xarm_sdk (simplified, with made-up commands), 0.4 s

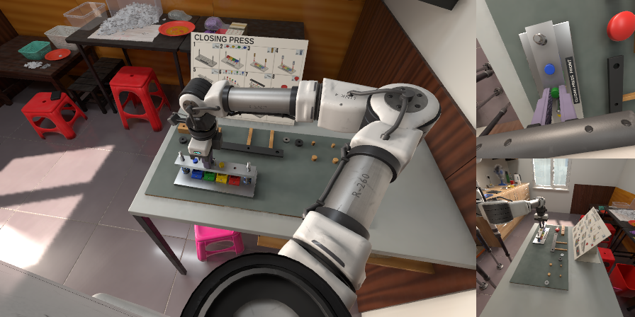R 603 222 897, 0 0 -100, 99 10 0, 13. Base. Camera 242 22 1414, 60 18 -78, 29 -96 0
arm.set_servo_cartesian([603.1, 221.6, 897.4, 179.7, -0.3, 95.9])
arm.set_gripper_position(102)
base.move(0.0, 0.0, 0.0)

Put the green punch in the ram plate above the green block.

arm.set_servo_cartesian([603.1, 221.6, 895.4, 179.8, -0.3, 95.9])
arm.set_gripper_position(187)
base.move(0.0, 0.1, 0.0)
